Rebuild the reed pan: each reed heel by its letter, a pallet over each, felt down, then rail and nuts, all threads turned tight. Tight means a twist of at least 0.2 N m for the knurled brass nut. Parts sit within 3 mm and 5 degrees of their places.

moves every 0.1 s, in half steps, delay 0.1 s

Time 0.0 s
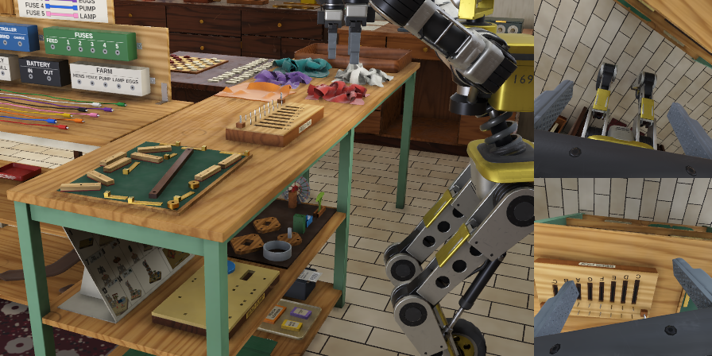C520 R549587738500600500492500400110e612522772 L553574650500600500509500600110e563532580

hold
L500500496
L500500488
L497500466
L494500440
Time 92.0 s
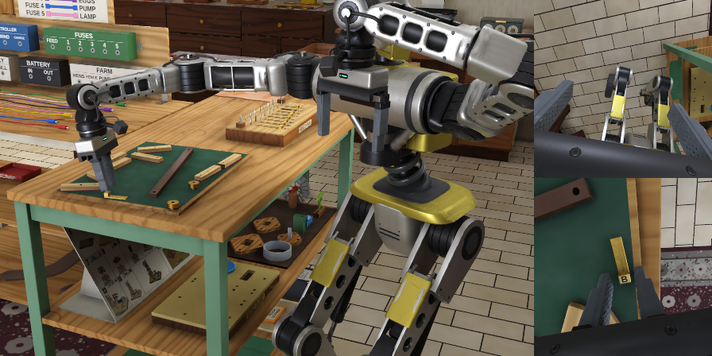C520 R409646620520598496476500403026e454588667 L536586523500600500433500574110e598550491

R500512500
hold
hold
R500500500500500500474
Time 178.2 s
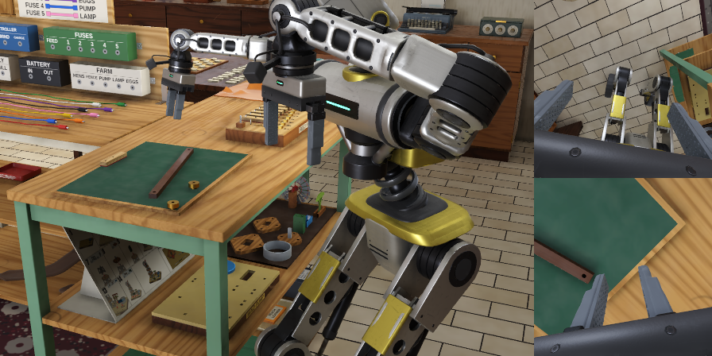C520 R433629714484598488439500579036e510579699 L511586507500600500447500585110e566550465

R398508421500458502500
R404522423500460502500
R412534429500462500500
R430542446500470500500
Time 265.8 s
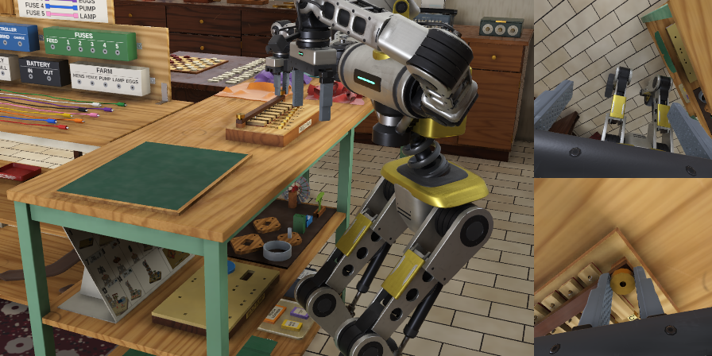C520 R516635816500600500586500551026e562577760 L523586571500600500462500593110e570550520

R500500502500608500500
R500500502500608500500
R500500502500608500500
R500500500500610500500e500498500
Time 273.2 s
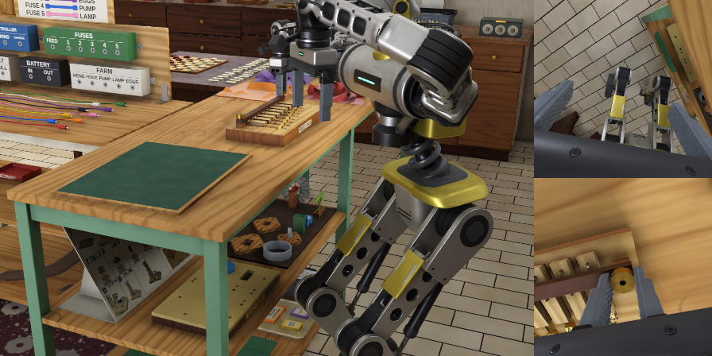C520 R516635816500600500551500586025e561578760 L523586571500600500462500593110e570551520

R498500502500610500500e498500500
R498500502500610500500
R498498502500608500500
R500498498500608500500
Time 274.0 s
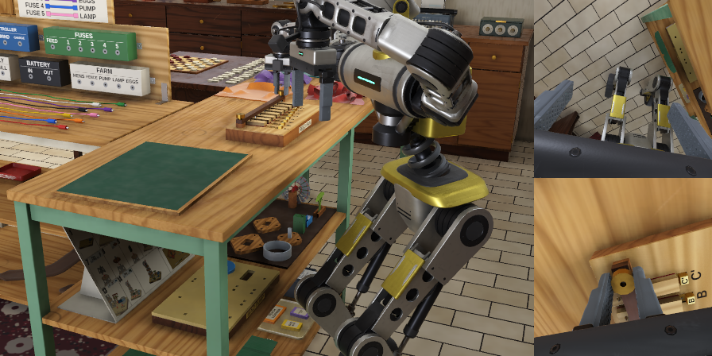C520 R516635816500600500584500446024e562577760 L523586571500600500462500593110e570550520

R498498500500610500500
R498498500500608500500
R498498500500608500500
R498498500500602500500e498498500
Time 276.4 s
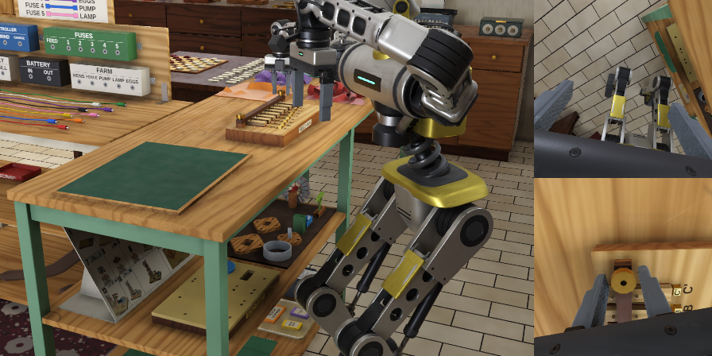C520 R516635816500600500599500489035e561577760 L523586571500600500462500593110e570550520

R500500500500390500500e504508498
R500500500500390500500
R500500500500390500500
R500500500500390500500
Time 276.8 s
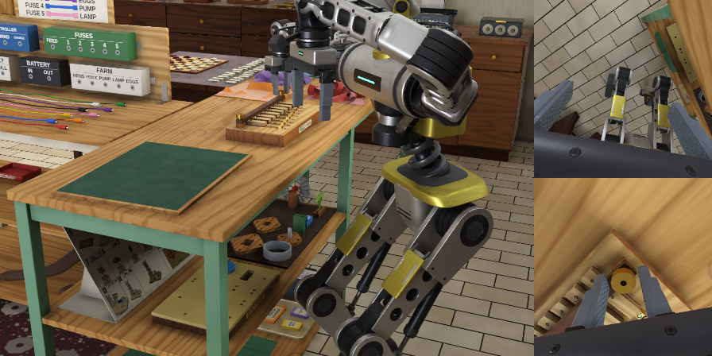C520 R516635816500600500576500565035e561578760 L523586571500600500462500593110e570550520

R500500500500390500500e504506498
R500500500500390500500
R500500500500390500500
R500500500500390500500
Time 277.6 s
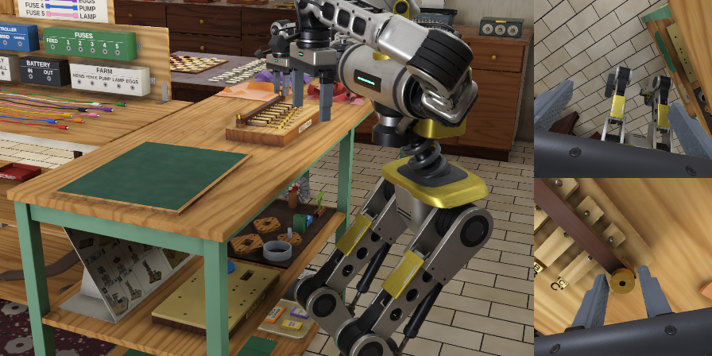C520 R516635816500600500431500572035e562579760 L523586571500600500462500593110e570551520

R500500500500394500500e502508500
R500500500500406500500
R500500500500422500500
R502500500500448500500
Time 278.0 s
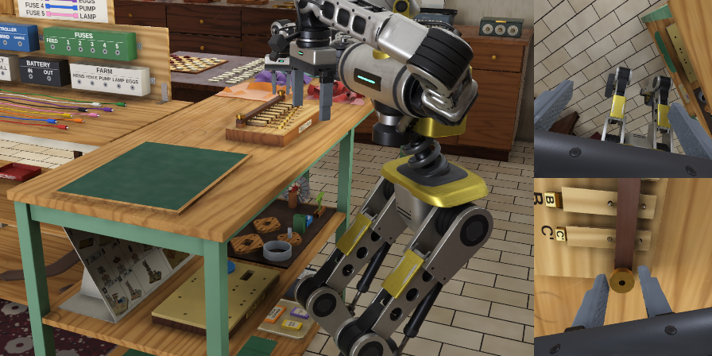C520 R516635816500600500400500504035e562579760 L523586571500600500462500593110e570550520

R500500500500472500500
R500500500500488500500
hold
hold
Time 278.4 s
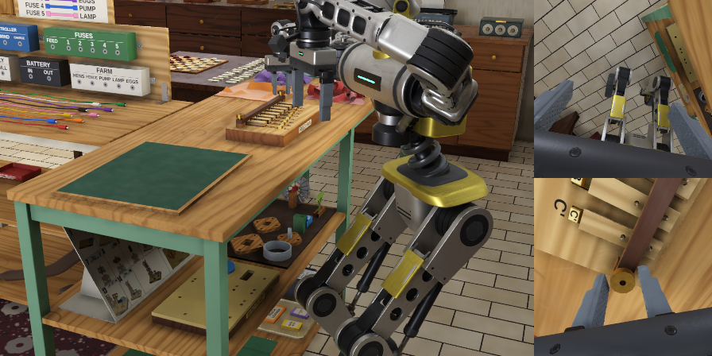C520 R516635816500600500403500477035e562579760 L523586571500600500462500593110e570550520

R500500500500500500465
hold
hold
hold
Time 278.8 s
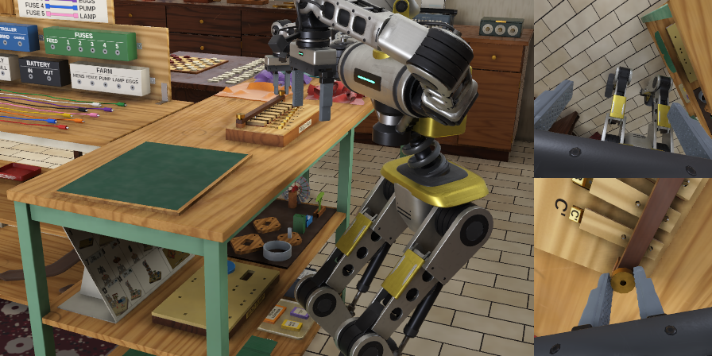C520 R516635816500600500403500477026e562579760 L523586571500600500462500593110e570550520

R500500500500508500500
R500500500500546500500
R500500500500586500500e500500500
R500500500500604500500
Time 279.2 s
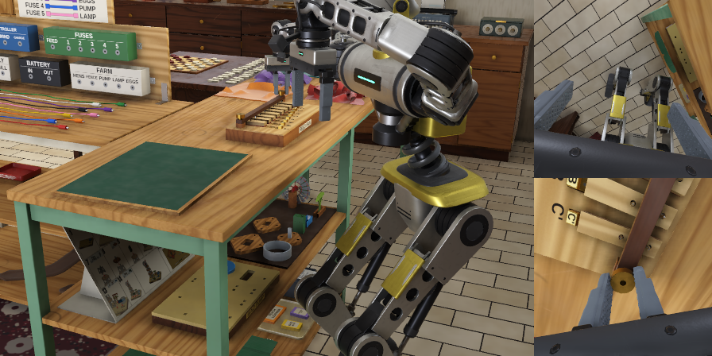C520 R516635816500600500400500491025e562579760 L523586571500600500462500593110e570550520

R500500500500608500500
R500500500500608500500e500504500
R500500500500608500500
R500500500500608500500
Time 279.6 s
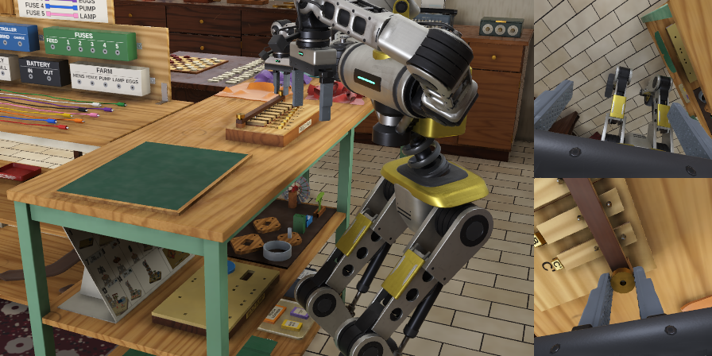C520 R516635816500600500423500564025e562579760 L523586571500600500462500593110e570550520

R500500500500610500500
R500500500500610500500
R500500500500608500500e500504500
R500500500500608500500
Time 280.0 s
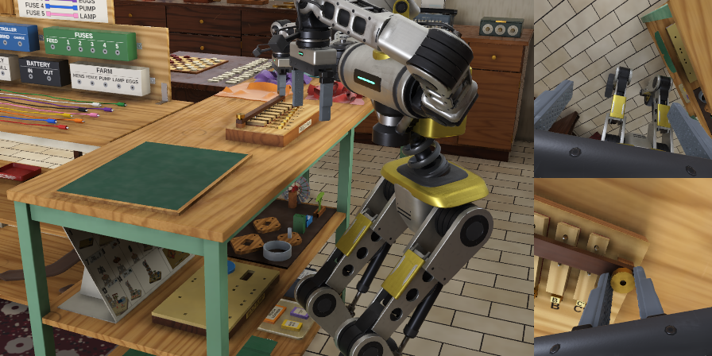C520 R516635816500600500503500600025e561578760 L523586571500600500462500593110e570550520

R500500500500608500500
R500500500500608500500
R500500500500610500500
R500500500500610500500e500500500
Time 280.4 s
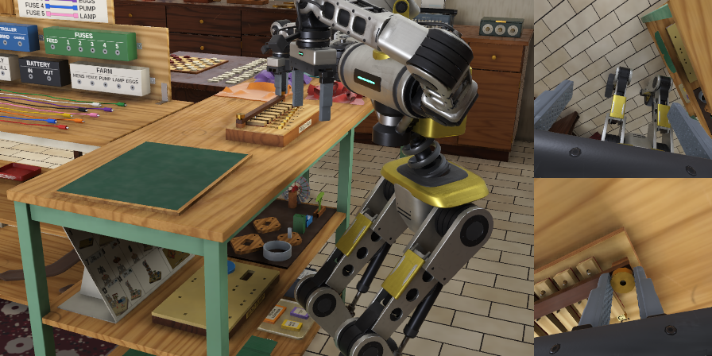C520 R516635816500600500574500567025e561577760 L523586571500600500462500593110e570550520

R500500500500608500500
R500500500500608500500
R500500500500608500500e500498500
R500500500500610500500
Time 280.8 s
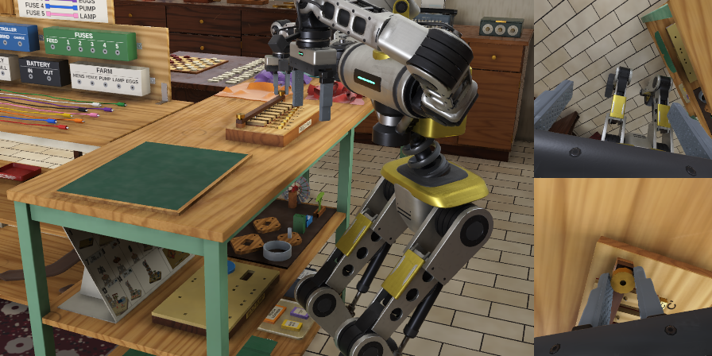C520 R516635816500600500600500493025e561577760 L523586571500600500462500593110e570550520

R500500500500610500500
R500500500500608500500e500498500
R500498500500608500500
R500498500500608500500
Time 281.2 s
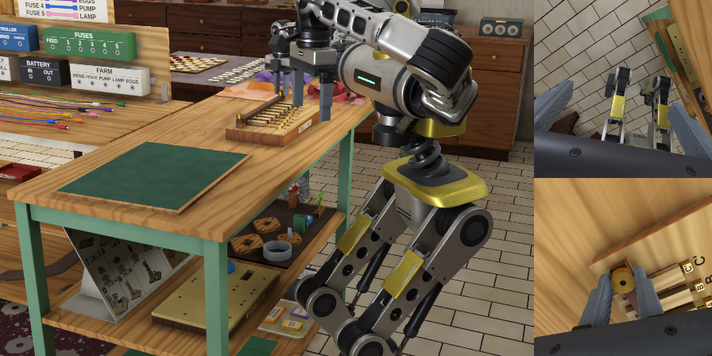C520 R516635816500600500564500423025e561576760 L523586571500600500462500593110e570550520

R500498500500608500500e500498500
R500498500500610500500
R500498500500602500500
R500498500500564500500
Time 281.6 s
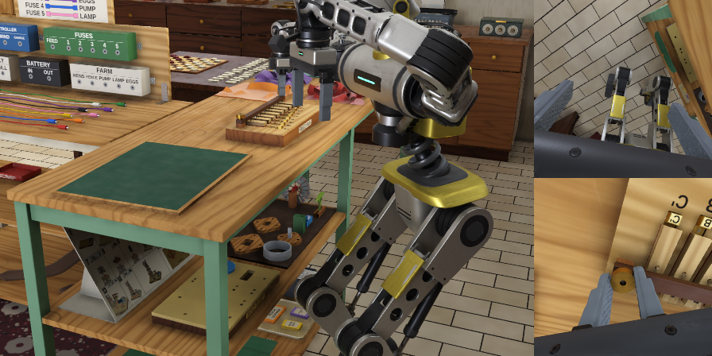C520 R516635816500600500489500401025e561575760 L523586571500600500462500593110e570550520

R500498500500524500500
hold
hold
R500498500500500500510
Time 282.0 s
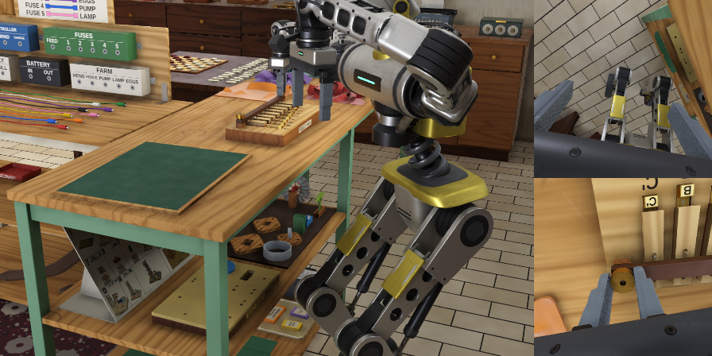C520 R516635816500600500471500404025e561575760 L523586571500600500462500593110e570550520

hold
hold
hold
R500502500500492500500
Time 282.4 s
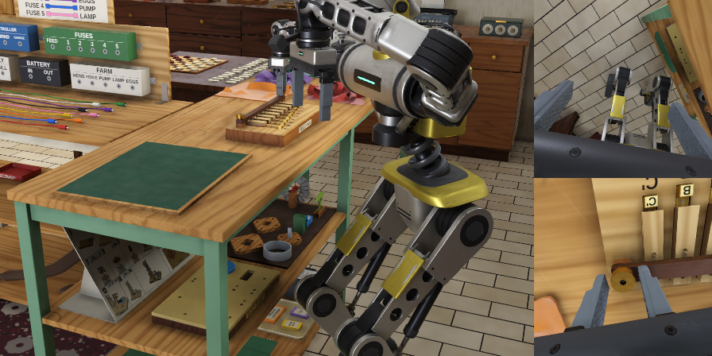C520 R516635816500600500471500404035e561575760 L523586571500600500462500593110e570550520

R500500500500454500500e502508500
R500500500500414500500
R498500500500394500500
R500500500500390500500
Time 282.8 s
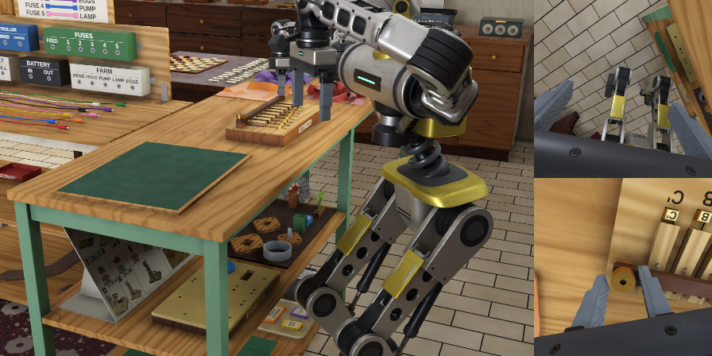C520 R516635816500600500523500403035e561576760 L523586571500600500462500593110e570550520

R500500500500390500500e504508498
R500500500500390500500
R500500500500390500500
R500500500502390500500
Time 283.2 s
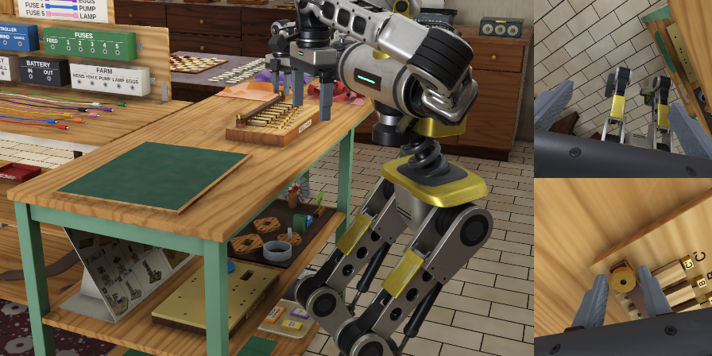C520 R516635816500600500587500450035e561577760 L523586571500600500462500593110e570550520

R500500500502390500500e502510502
R500500500500390500500
R500500500500390500500
R500500500500390500500
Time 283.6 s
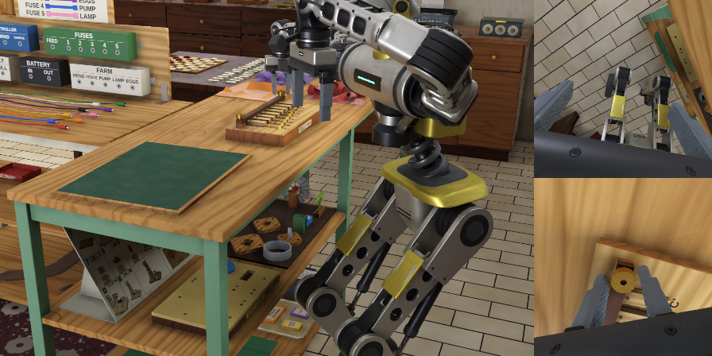C520 R516635816500600500598500519035e561578760 L523586571500600500462500593110e570550520

R500500500500390500500
R500500500500390500500e498506502
R500500500500390500500
R500500500500390500500
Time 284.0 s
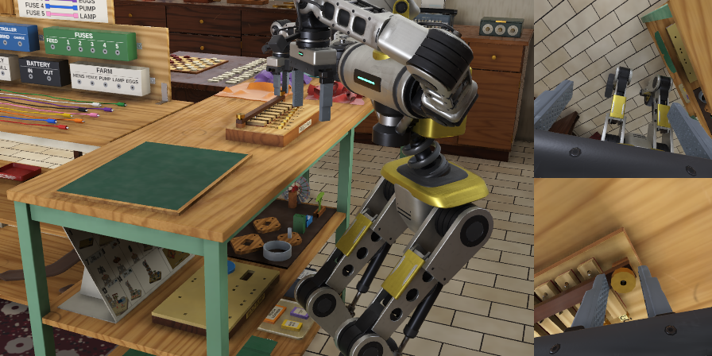C520 R516635816500600500544500590035e561578760 L523586571500600500462500593110e570551520

R500500500500390500500
R500500500500390500500e504506498
R500500500500390500500
R500500500500390500500
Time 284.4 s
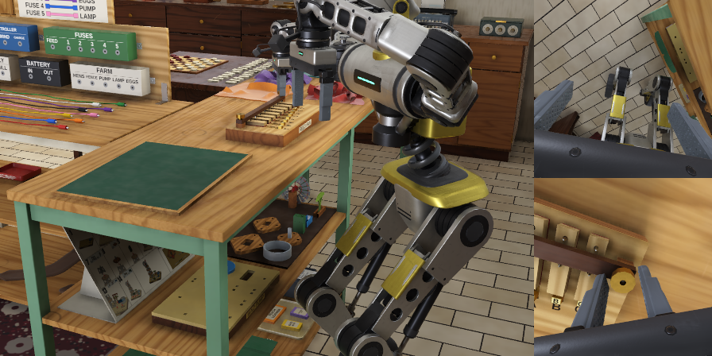C520 R516635816500600500475500597035e561578760 L523586571500600500462500593110e570550520

R500500502500390500500
R500500500500390500500e502508500
R500500500500390500500
R500500500500394500500
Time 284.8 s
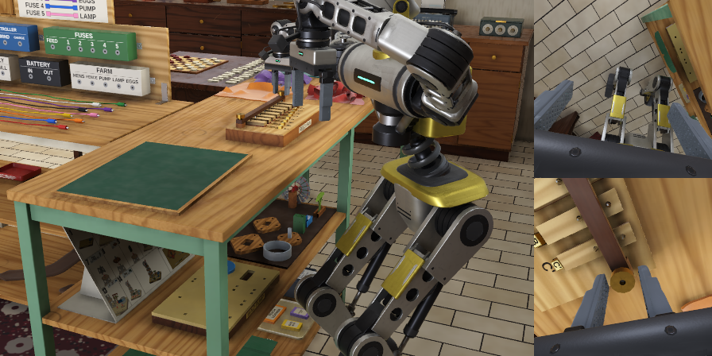C520 R516635816500600500412500548035e562579760 L523586571500600500462500593110e570550520

R500500500500406500500
R500500500500422500500
R500500500500448500500
R500500500500472500500
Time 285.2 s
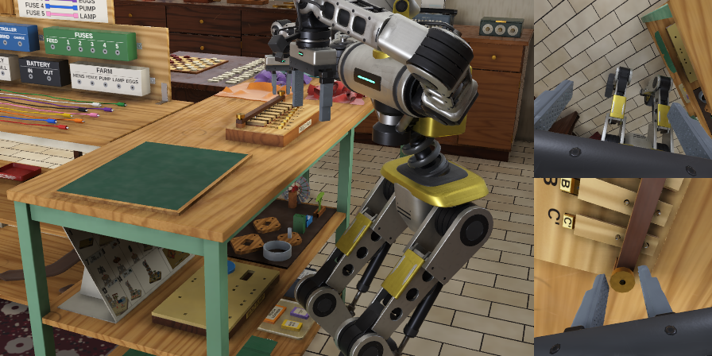C520 R516635816500600500401500486035e562579760 L523586571500600500462500593110e570550520

R500500500500488500500
hold
hold
R500500500500500500464
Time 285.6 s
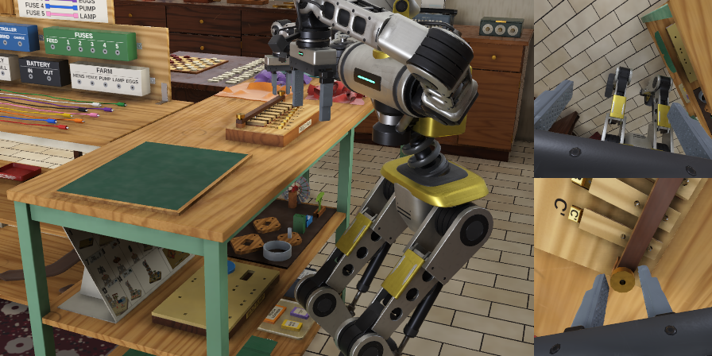C520 R516635816500600500403500477035e562579760 L523586571500600500462500593110e570550520

Re498508502
hold
hold
R500500500500508500500
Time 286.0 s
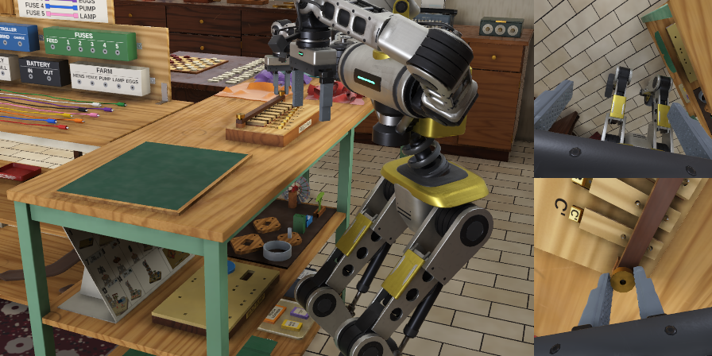C520 R516635816500600500403500477026e562580760 L523586571500600500462500593110e570550520

R500500500500544500500
R500500500500584500500
R500500500500602500500
R500500500500606500500e498504502
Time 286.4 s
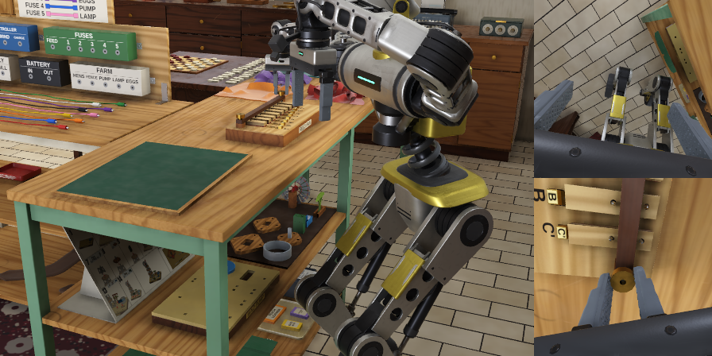C520 R516635816500600500402500518026e562579760 L523586571500600500462500593110e570550520

R500500500500606500500
R498500500500606500500
R498500500500606500500
R498500500500608500500e498498500
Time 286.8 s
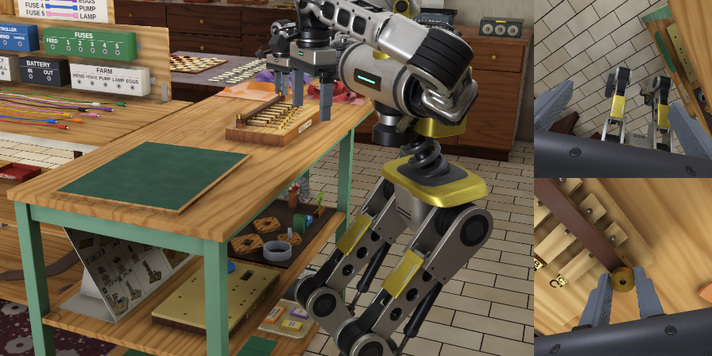C520 R516635816500600500452500588026e562578760 L523586571500600500462500593110e570550520

R498500500500608500500
R498500500500606500500
R498500500500606500500e498500500
R498500500500606500500
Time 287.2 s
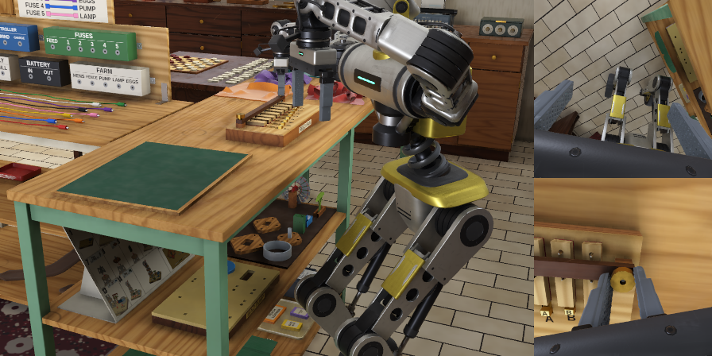C520 R516635816500600500519500598026e561578760 L523586571500600500462500593110e570550520

R498500500500606502500
R498500500500606502500e500500502
R498500502500606500500
R498500502500608500500
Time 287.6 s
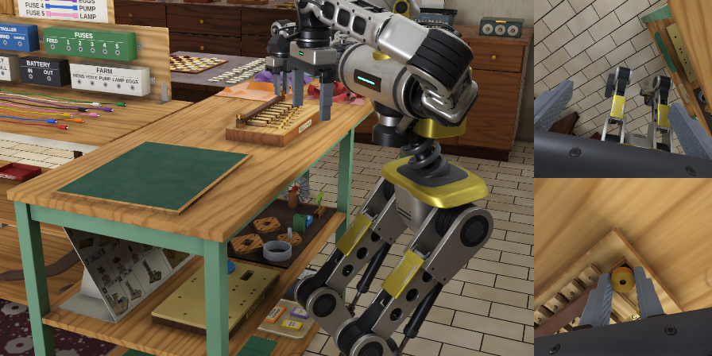C520 R516635816500600500583500556026e562578760 L523586571500600500462500593110e570550520

R498500502500608500500e500502498
R500500502500606500500
R500500502500606500500
R500500502500606500500
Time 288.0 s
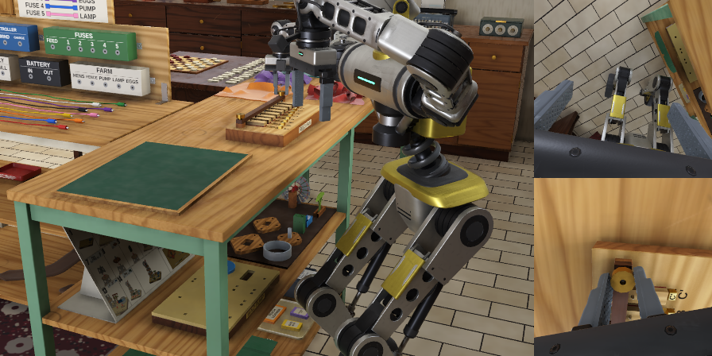C520 R516635816500600500596500471026e561577760 L523586571500600500462500593110e570550520

R500500502500608500500
R500500502500608500500e500498500
R500500502500606500500
R500500500500606500500
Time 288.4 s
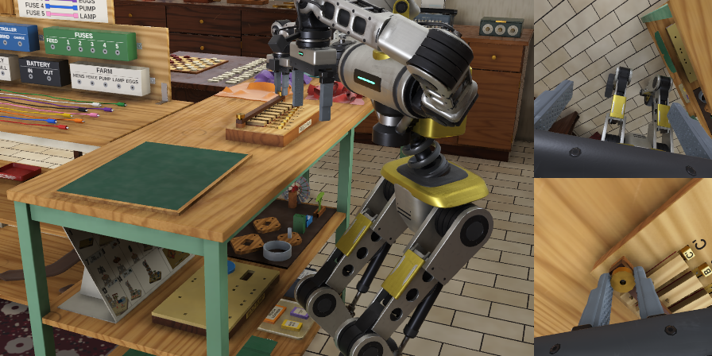C520 R516635816500600500546500411026e561576760 L523586571500600500462500593110e570550520

R500500500500608498500e500496498
R500500500500600498500
R500498500500562500500
R500498500500524500500
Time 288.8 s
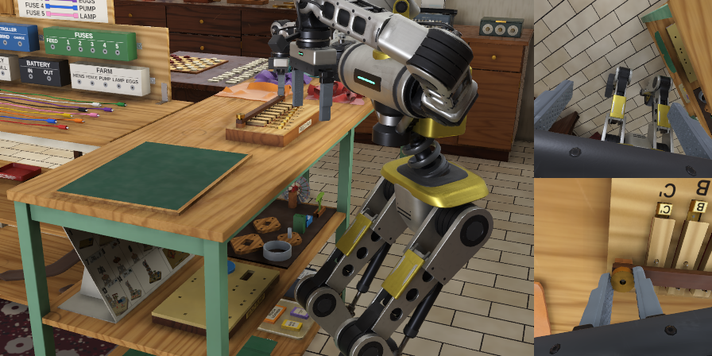C520 R516635816500600500484500401024e561575760 L523586571500600500462500593110e570550520

R500498500500508500500
hold
hold
R500498500500532500500
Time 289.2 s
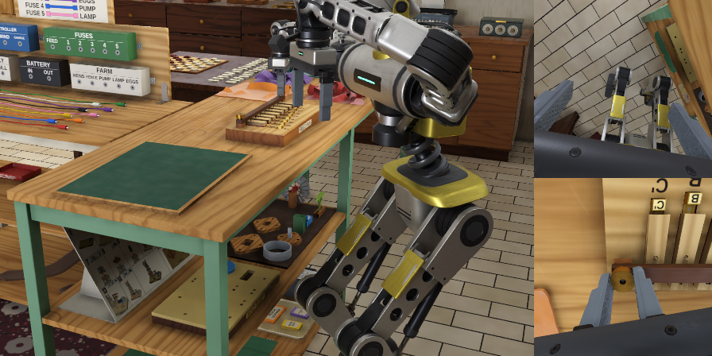C520 R516635816500600500482500402024e561575760 L523586571500600500462500593110e570550520

R500498500500556500500e500502500
R500500500500544500500
hold
R502500500
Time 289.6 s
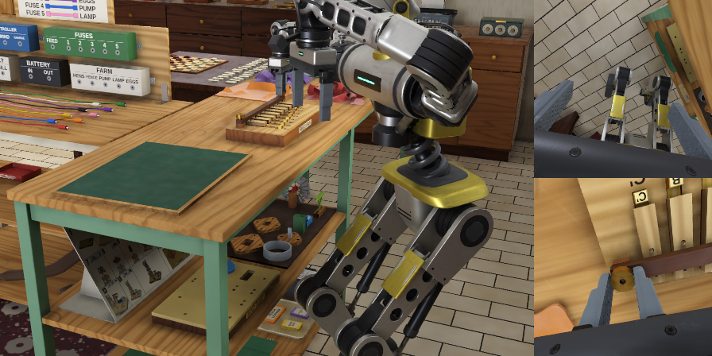C520 R516635816500600500457500410025e561575760 L523586571500600500462500593110e570550520

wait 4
R502502500
hold
hold
R502502500500502500511
hold
hold
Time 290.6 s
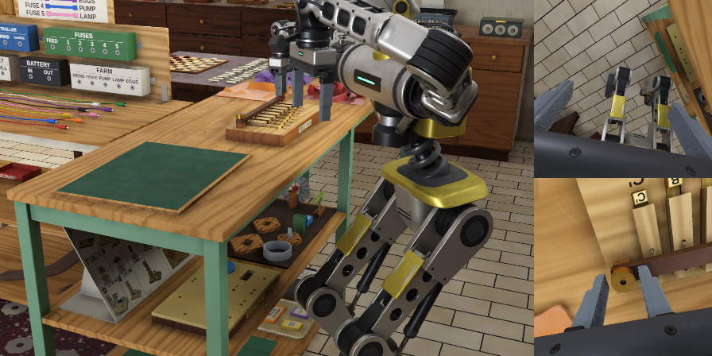C520 R516635816500600500456500410036e561575760 L523586571500600500462500593110e570550520

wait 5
R498498500
hold
hold
hold
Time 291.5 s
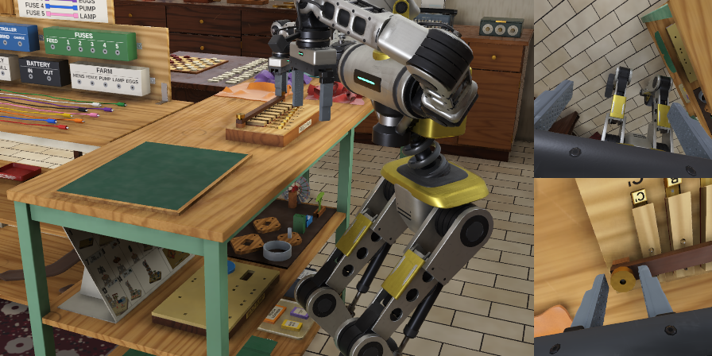C520 R516635816500600500456500410036e561575760 L523586571500600500462500593110e570550520

R500496500
R500486498500498500500
R504460488500492500500
R507436476500482500500
R515416452500464500500
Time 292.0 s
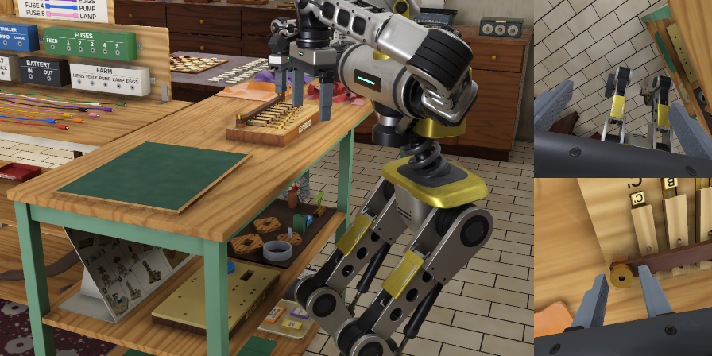C520 R516631815500600500458500409036e562573760 L523586571500600500462500593110e570550520

R520408427500448500510e565464480
R527416405500430500500e579472472
R531436391498420500522e581482468
R533462387498416498500e577496466
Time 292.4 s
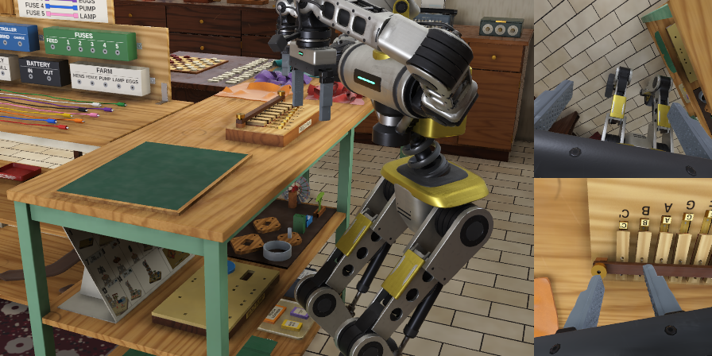C520 R520613801500600501494501400046e576566755 L523586571500600500462500593110e570550520

R529484393498420500500e565528474
R523498411498434500500e546568489
R518502433498450500500e520586501
R511502460498470500500e504562504
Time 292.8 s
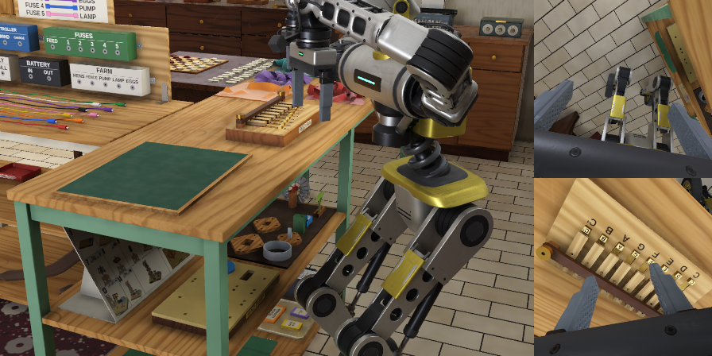C520 R526608779500600501548501412060e590571750 L523586571500600500462500593110e570550520

R505502480498484498500e496530504
hold
hold
R500500500
